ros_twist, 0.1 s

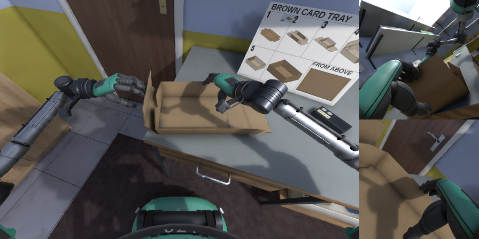R 532 -126 850, 33 14 -93, 86 36 36, 96, tips 15 -12 123, 21 106 124, 4 106 125, -13 107 121, -28 104 102. L 482 148 879, 0 -79 -62, 1 62 -79, 63, tips 15 -8 124, 21 -86 126, 4 -86 125, -12 -86 122, -27 -88 109. Base. Head 0 44. Camera 167 0 1218, 56 0 -83, 0 -100 0

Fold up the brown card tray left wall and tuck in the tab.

right_twist: {linear: {x: 0.062, y: -0.007, z: 0.018}, angular: {x: 0.08, y: -0.21, z: -0.55}}
right_gripper: {position: 0.096}
right_thumb: {thumb_x: 0.000, thumb_y: 0.000, thumb_z: 0.000}
right_index: {index_x: 0.000, index_y: 0.000, index_z: 0.000}
right_middle: {middle_x: 0.000, middle_y: 0.000, middle_z: 0.000}
right_ring: {ring_x: 0.000, ring_y: 0.000, ring_z: 0.000}
right_little: {little_x: 0.000, little_y: 0.000, little_z: 0.000}
left_twist: {linear: {x: 0.000, y: 0.000, z: 0.000}, angular: {x: 0.00, y: 0.00, z: 0.00}}
left_gripper: {position: 0.064}
left_thumb: {thumb_x: 0.000, thumb_y: 0.000, thumb_z: 0.000}
left_index: {index_x: 0.000, index_y: 0.000, index_z: 0.000}
left_middle: {middle_x: 0.000, middle_y: 0.000, middle_z: 0.000}
left_ring: {ring_x: 0.000, ring_y: 0.000, ring_z: 0.000}
left_little: {little_x: 0.000, little_y: 0.000, little_z: 0.000}
cmd_vel: {linear: {x: 0.000, y: 0.000}, angular: {z: 0.00}}
head: {pan: 0.00, tilt: 0.00}
